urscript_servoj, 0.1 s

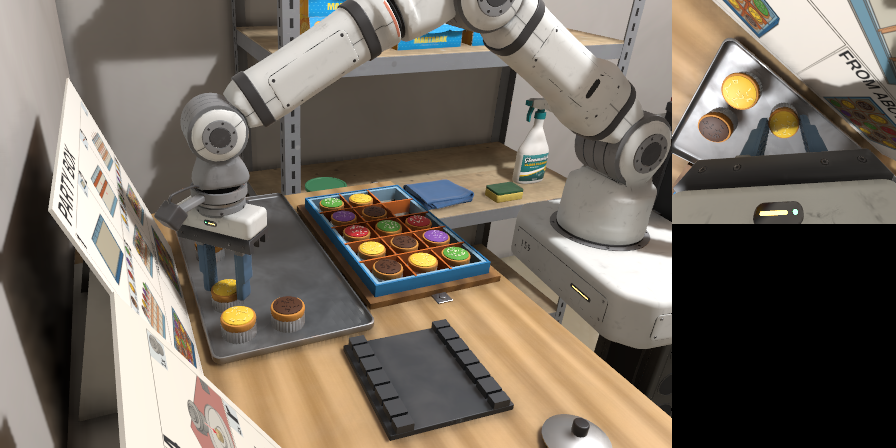R joints -6 48 71 0 60 -45, 720 64 815, 0 0 -100, 77 -63 0, 42. Torso joints 381. Base. Camera 760 723 1250, -25 -85 -46, -96 27 2
servoj([-0.0968, 0.8426, 1.2469, 0.0011, 1.0540, -0.7899])
rq_move(157)
set_torso([0.381])
set_base([0.000, 0.000, 0.0000])

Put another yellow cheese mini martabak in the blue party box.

servoj([-0.0963, 0.8238, 1.2395, 0.0012, 1.0795, -0.7904])
rq_move(158)
